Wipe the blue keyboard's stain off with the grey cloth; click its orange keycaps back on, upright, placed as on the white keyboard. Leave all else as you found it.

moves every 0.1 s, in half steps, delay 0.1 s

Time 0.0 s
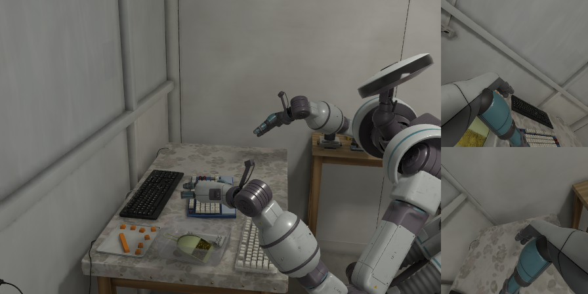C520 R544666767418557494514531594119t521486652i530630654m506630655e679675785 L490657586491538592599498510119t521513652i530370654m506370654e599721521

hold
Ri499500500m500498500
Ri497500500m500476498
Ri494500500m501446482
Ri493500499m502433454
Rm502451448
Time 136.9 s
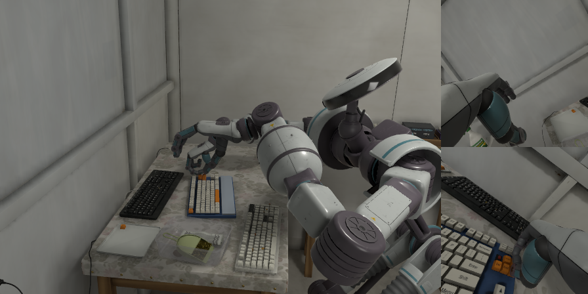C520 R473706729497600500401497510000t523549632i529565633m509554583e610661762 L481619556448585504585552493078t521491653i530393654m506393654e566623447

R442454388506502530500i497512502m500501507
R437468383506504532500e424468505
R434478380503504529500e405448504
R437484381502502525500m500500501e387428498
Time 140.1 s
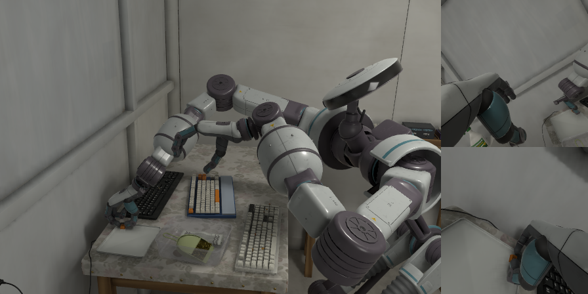C520 R409712621500600500402500520006t524539634i527576636m509554593e500603695 L481619556448585504585552493078t521491653i530393654m506393654e566623447

Rt500504500i500495500
Ri500495500
Rt500505500i501495500
R500500500t500501498i500498498m500500499
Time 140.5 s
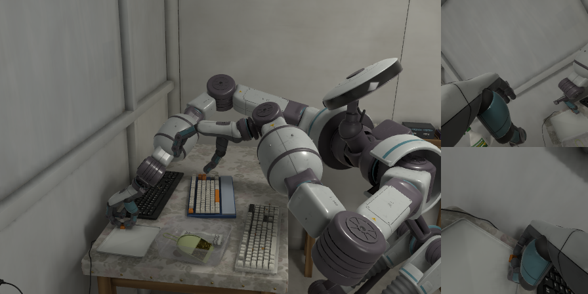C520 R409711621500600500402500520001t524541634i527571636m509554593e500603695 L481619556448585504585552493078t521491653i530393654m506393654e566623447

Rt500504497i501496497m500500496
hold
Rt500506498i501495498m500500496
Rm500500496
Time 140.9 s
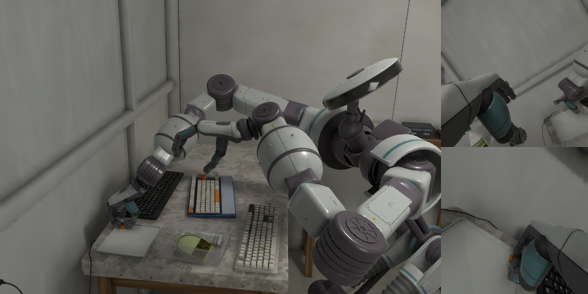C520 R409711621500600500402500520001t524541634i527570636m509555590e500603695 L481619556448585504585552493078t521491653i530393654m506393654e566623447

R504488505499496503500t501506498m500500496
R509468511500488504500
R520452528502474510500m500500496
R535448544504456516500
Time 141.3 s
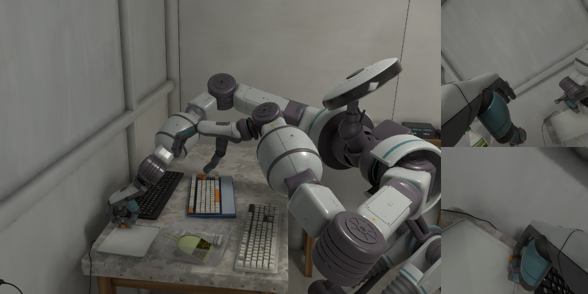C520 R410709621499600500401499517001t524541634i527570636m509555586e502602697 L481619556448585504585552493078t521491653i530393654m506393654e566623447

R546456559506444519500m500500496
R550464564508438519500
R550474566511438517500m500501497
R550480566514438518500
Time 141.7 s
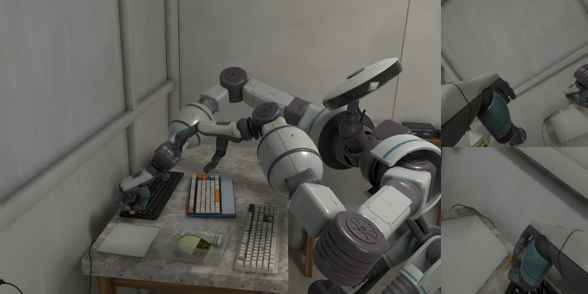C520 R417700632486599502403487482001t524541634i527570636m509555581e515599717 L481619556448585504585553493078t521491653i530393654m506393654e566623447

R548484565513438516500
R545486564514442514500
R540488557515448509500e560470542
R533494545514458507500e540460518
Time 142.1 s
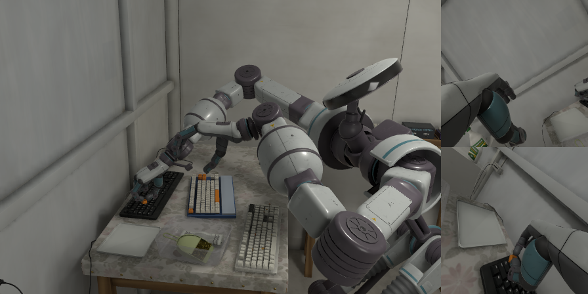C520 R426696645473596504421480442001t524541634i527570636m509556579e531599734 L481619556448585504585553493078t521491653i530393654m506393654e566623447

R527496534510466504500e523436493
R523500530512470502500e505408464
R521496530512472502500
R520494533512474502500
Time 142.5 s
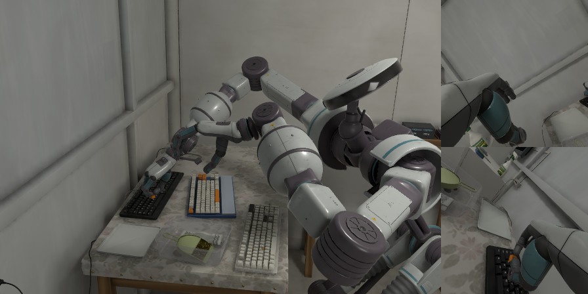C520 R432695652467594504440483422001t524541634i527570636m509556579e537589736 L481619556448585504585552493078t521491653i530393654m506393654e566623447

R518494534510476503500e475358379
R517494532511476500500e479394394
R519498531511476500500e487434425
R520498533513472499500e493452447
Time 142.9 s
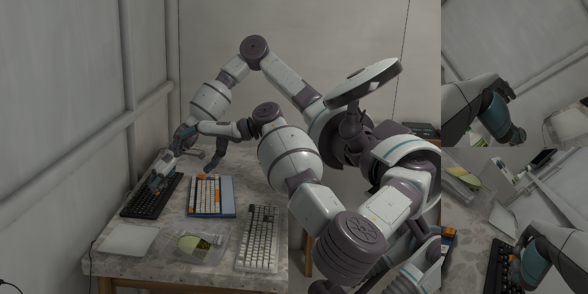C520 R436694658464593504455487412001t524541634i527570636m509556579e534565717 L481619556448585504585553493078t521491653i530393654m506393654e566623447

R530498546517460500500e497460456
R541496559521448498500e503464464
R549498567524440495500e505474476
R548498569525438492500e507486491
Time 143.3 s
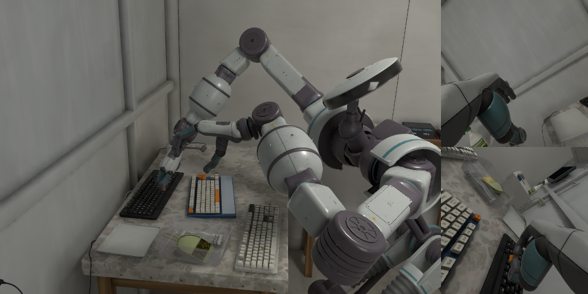C520 R442693667462592505480497402001t524541634i527570636m509556579e535557710 L481619556448585504585552493078t521491653i530393654m506393654e566623447

R546500570524438490500e505498502
R546500570523438488500e506508515
R543502569522438485500e503518524
R543502569521438483500e503528533
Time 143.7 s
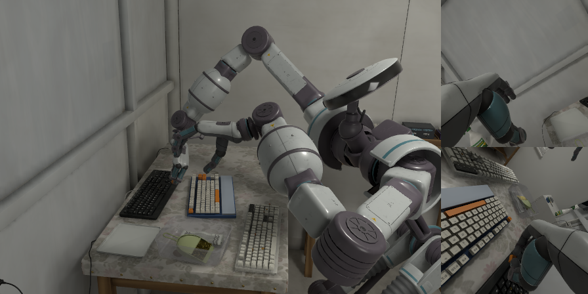C520 R452693681464593504523513404001t524541634i527570636m509556579e537556711 L481619556448585504585553493078t521491653i530393654m506393654e566623447

R542504567518438482500e501538540
R540506568518438480500e495536530
R539508569515438479500
R540510566513438478500
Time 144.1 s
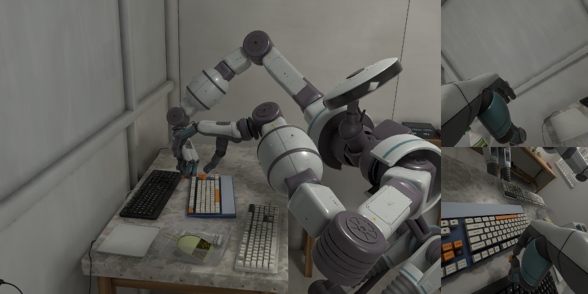C520 R461693694474596502563519425001t524541634i527570636m509556579e538563719 L481619556448585504585553493078t521491653i530393654m506393654e566623447

R539512564510438477500
R538514562508438477500
R538520562506440478500
R534524557502444480500
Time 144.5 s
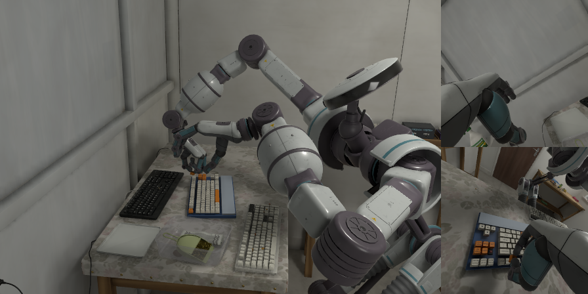C520 R470695708488599501591512459001t524541634i527570636m509556579e533566717 L481619556448585504585553493078t521491653i530393654m506393654e566623447

R526530543501458482500
R515532526502472488500
R506524510502486495500
hold
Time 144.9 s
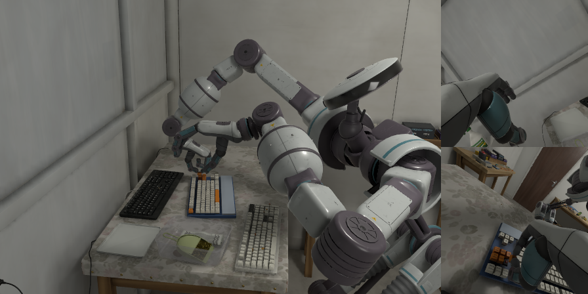C520 R476700717499600500599501488001t524541634i527570636m509556579e529570716 L481619556448585504585553493078t521491653i530393654m506393654e566623447

R500500500500498500500
hold
hold
R500508500
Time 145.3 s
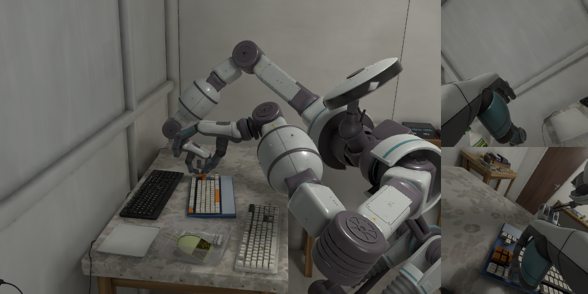C520 R476701717500600500600500491001t524541634i527570636m509556579e528571716 L481619556448585504585553493078t521491653i530393654m506393654e566623447

R500514500
R501518502
R501514502
R500512500
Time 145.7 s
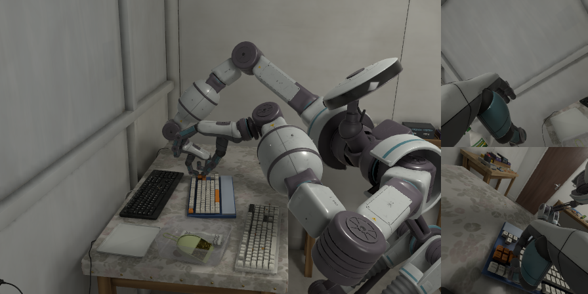C520 R476704717500600500600500491001t524541634i527570636m509556579e527572716 L481619556448585504585552493078t521491653i530393654m506393654e566623447

R500510500
R500508500
R502506499
R502504499
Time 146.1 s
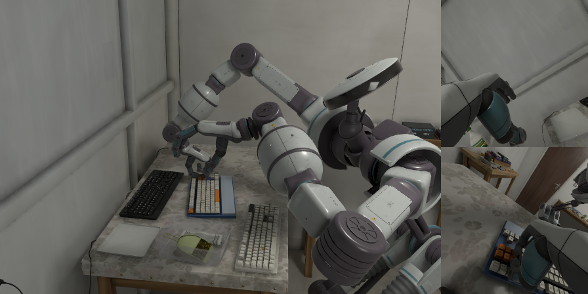C520 R476706718500600500600500491001t524541634i527570636m509556579e527573716 L481619556448585504585552493078t521491653i530393654m506393654e566623447

hold
R500502500
hold
hold
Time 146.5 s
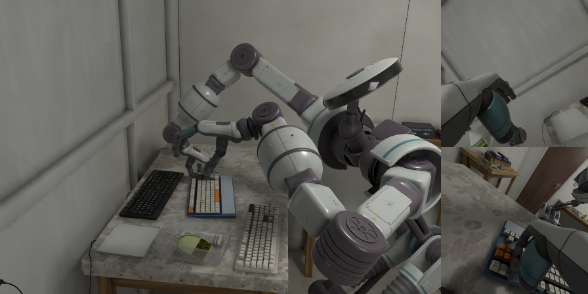C520 R477706718500600500600500491001t524541634i527570636m509556579e526574716 L481619556448585504585552493078t521491653i530393654m506393654e566623447

hold
Rt501503499i500498499
Rt501500500i500499500
Rt500499500i500501500
Rt500499500
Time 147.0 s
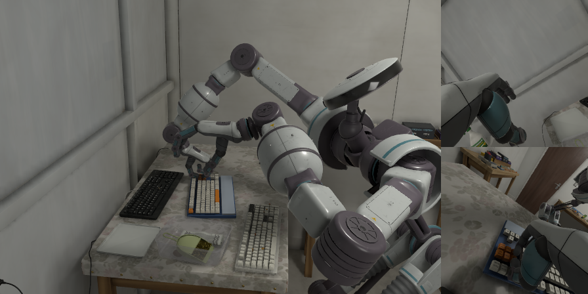C520 R477706718500600500600500491001t524541634i527570636m509556579e526574716 L481619556448585504585552493078t521491653i530393654m506393654e566623447

Rt500498500i500502500
Ri500502500
R497496499t500495500i499507500m500500501
R495492498t500497499i499510499m500499506
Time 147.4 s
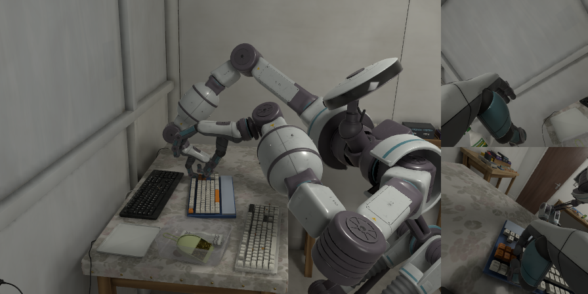C520 R477707717500600500600500491004t524539634i527572636m509556579e526574716 L481619556448585504585552493078t521491653i530393654m506393654e566623447

R495492498t500499499i499507499m500500507
Rt500501499i500502500m500500507e497496493
Rm500500507
Rt500501500m500499506
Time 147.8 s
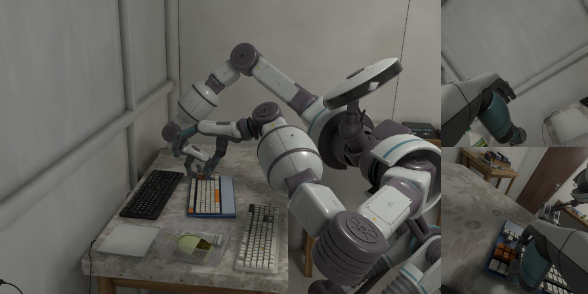C520 R476705717500600500600500491010t524537633i526579635m509555587e526573715 L481619556448585504585552493078t521491653i530393654m506393654e566623447

Ri500499500
R500500500t500504500i500497500m500500502
Rt500504500i500495500m500500501
Rt500504500i500495500
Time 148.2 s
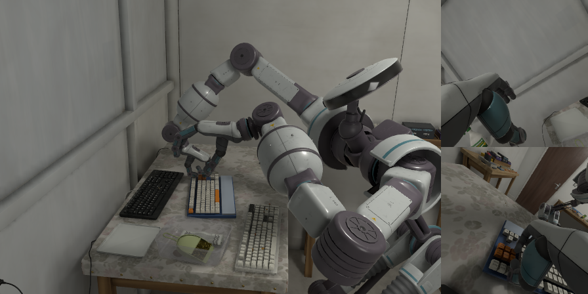C520 R476705717500600500600500491006t524540633i527577635m509554592e526573715 L481619556448585504585552493078t521491653i530393654m506393654e566623447

Rt500503500i501495500
Rt500503500i501495500
Rt500503500i501495500
Rt500503500i500495500
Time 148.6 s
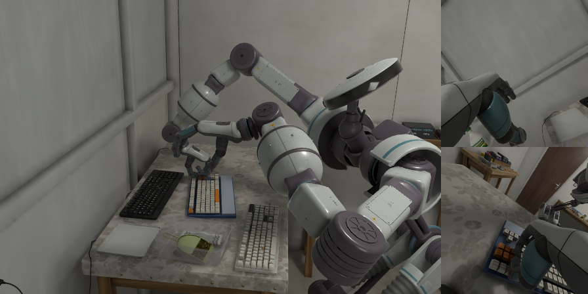C520 R476705717500600500600500491000t524543633i527571636m509554593e526573715 L481619556448585504585552493078t521491653i530393654m506393654e566623447

Rt500504500i500495500
R500504500t500504500
R500510500t500504500
R500514500t500505500
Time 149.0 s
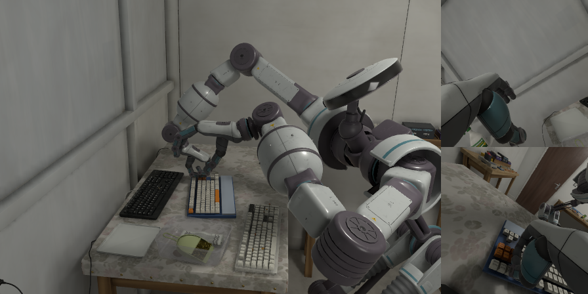C520 R476706717500600500600500491000t524547634i528566636m509554593e526573715 L481619556448585504585553493078t521491653i530393654m506393654e566623447

R500514500t500502499i500497499
R500516500t501503497i501495498m500500498
R498518501t501509494i502490494m500499496
R498518501t502515492i503485492
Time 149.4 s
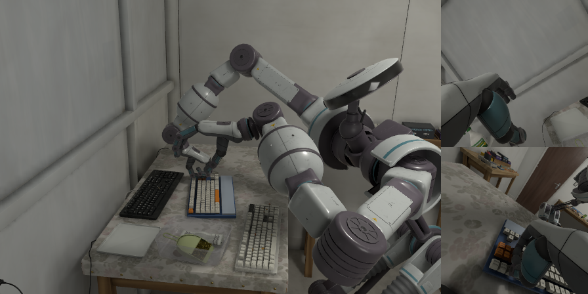C520 R476707717500600500600500491000t524549633i528564634m509554592e525574715 L482619556448585504585553493078t521491653i530393654m506393654e566623447

R496518502t502515492m500500496
R496518502m500500496
Rm500500496
Rm500500496
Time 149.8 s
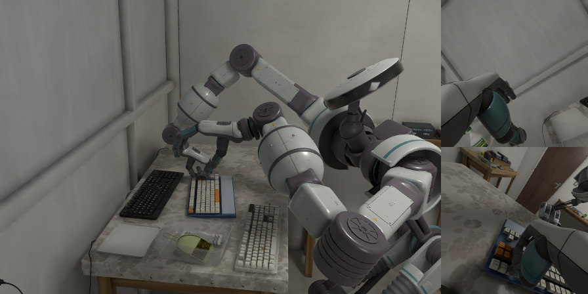C520 R476707717500600501600500491000t524549632i528564633m509554586e525574715 L482619556448585504585553493078t521491653i530393654m506393654e566623447

Rm500500496
Rm500500496
R496504502500502500500t502514494i502487494
R496500502499512503500t502504504i500497505m500500501
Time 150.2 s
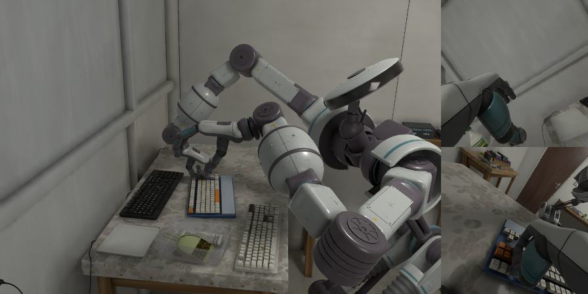C520 R476707717500600501600500491000t524549632i528564633m509554581e525574715 L482619556448585504585553493078t521491653i530393654m506393654e566623447

R498494501500526504500t496480517i495524518m500500508
R500478500500544506500t496464519i493546520
R502466499501558508500t498459515i493549515m500500508
R500462500500566511500t496462507i494550507m500501506
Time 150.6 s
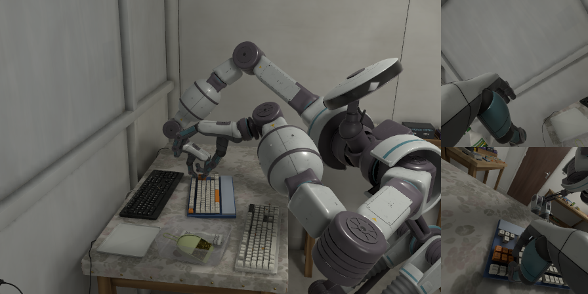C520 R475702717497600502595504470017t521529650i525580651m509554588e528572717 L481619556448585504585553493078t521491653i530393654m506393654e566623447

R498456501498568512500t502482502i497526499
R496446500497568514500t501494501i500505500
R495442498497568514500i501494501e566460525
R493444499497568514500i501493501
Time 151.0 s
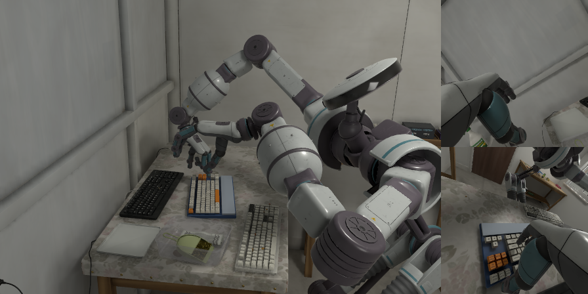C520 R475693717490599505571511430063t522503654i521618654m509554593e540566724 L481619556448585504585552493078t521491653i530393654m506393654e566623447

R489448500494566513500
R487452501493566514500i500498500
R487454501493566514500
R487454499492566516500
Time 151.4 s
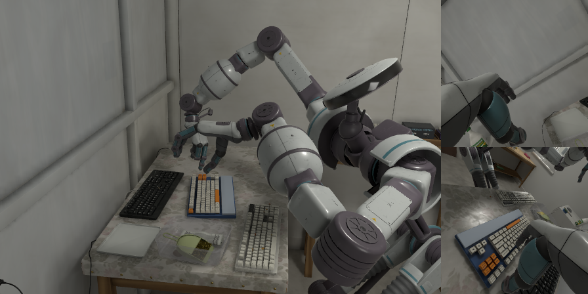C520 R472683717483598508530513406059t522504654i521612655m509555593e554558727 L481619556448585504585552493078t521491653i530393654m506393654e566623447

R485456500492566516500
R483458500490564517500
R480462499488564518500
R478466500489564520500
